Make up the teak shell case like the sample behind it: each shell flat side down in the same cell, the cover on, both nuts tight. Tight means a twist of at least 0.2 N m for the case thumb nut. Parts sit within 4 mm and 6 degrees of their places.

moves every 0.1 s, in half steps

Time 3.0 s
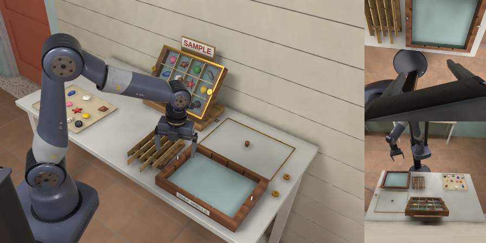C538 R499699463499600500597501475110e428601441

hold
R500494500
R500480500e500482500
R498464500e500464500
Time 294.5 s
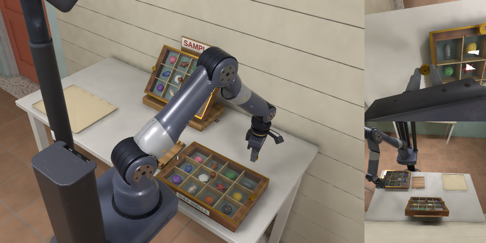C538 R579738500501600500454500411026e528619469

R398498511499460502500
R398498511500460502500
R397498509500462500500
R397498509500462500500
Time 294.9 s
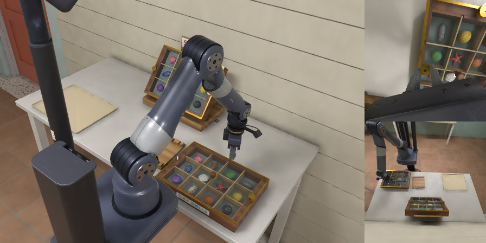C538 R554738503501600500486500401026e517611471

R395498509500460502500
R395498509500460502500
R398498511500462500500
R398500511500462500500
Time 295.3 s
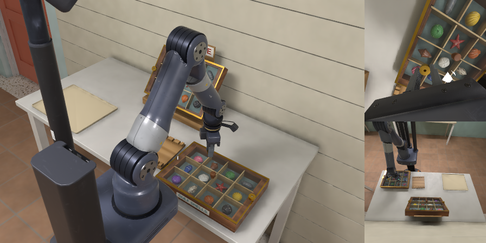C538 R532737505501600500515500401026e506606473

R397500509500462502500
R397498509500460502500
R399498508500462502500
R411504507500466500500
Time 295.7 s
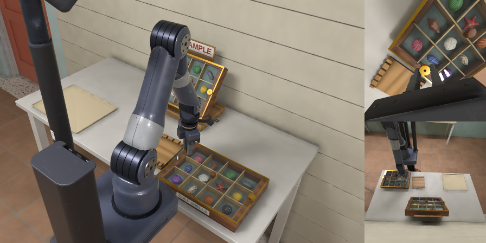C538 R510738507501600500543500410026e494602476

R430510507500474500500
R456518505500484502500
R480524501500492502500
R494518499
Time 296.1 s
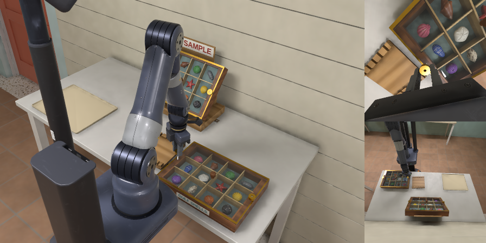C538 R502742508500600500553500415026e490604480

hold
R501500498
hold
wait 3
R502500500
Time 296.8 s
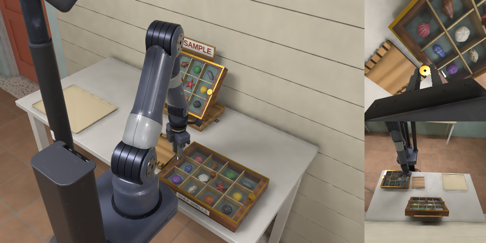C538 R502742508500600500553500415026e490604481

hold
hold
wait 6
R501500494
R502502491498500500500
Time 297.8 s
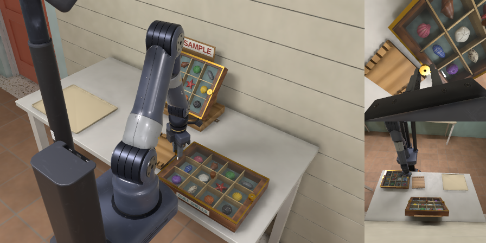C538 R502743508500600500553500415026e490605481

R502502493
R501504498
R500506498
R500508498
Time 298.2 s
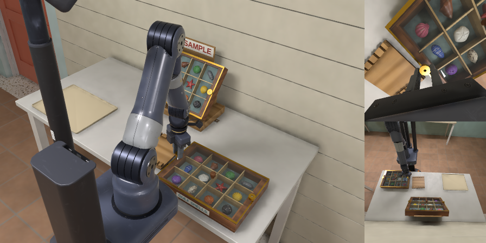C538 R502744508500600499552499415026e491605482

R500510498
R500510498
hold
R501502498
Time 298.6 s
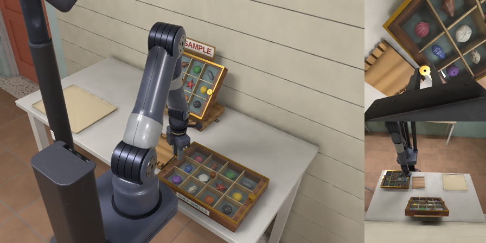C538 R502746508500600499553499415026e491607484

hold
hold
R500504498
R500506498500504500500
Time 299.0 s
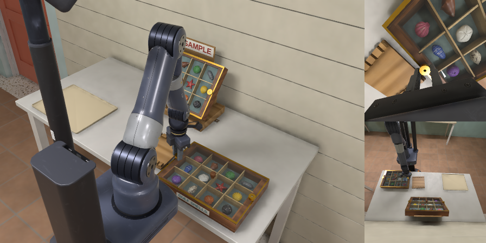C538 R502746508500600499552499415026e492607484

R501504498500520500500
R501502498500542500500
R501502498500568500500
R502502500500590500500
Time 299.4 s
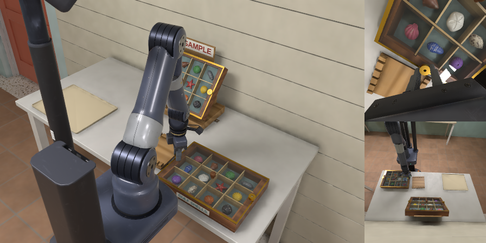C538 R502747508500600499517499401026e492607484

R502502500500600500500
R501502498500602500500
R501500498500602500500
R501500498500600500500
